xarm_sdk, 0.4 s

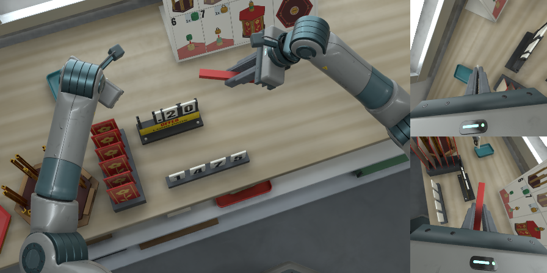R 688 -43 990, 28 50 -82, 87 -49 0, 18. L 797 249 984, 38 -11 -92, -80 -53 -27, 4. Camera 203 231 2132, 31 -13 -94, -40 -92 0
right.set_servo_cartesian([687.7, -43.3, 989.7, -180.0, -34.9, 60.7])
right.set_gripper_position(122)
left.set_servo_cartesian([796.8, 249.0, 984.3, -163.6, -17.1, -61.4])
left.set_gripper_position(25)

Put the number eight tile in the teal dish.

right.set_servo_cartesian([687.7, -43.5, 989.8, -180.0, -34.9, 60.7])
right.set_gripper_position(0)
left.set_servo_cartesian([839.5, 281.8, 957.6, -154.7, -16.8, -45.5])
left.set_gripper_position(3)
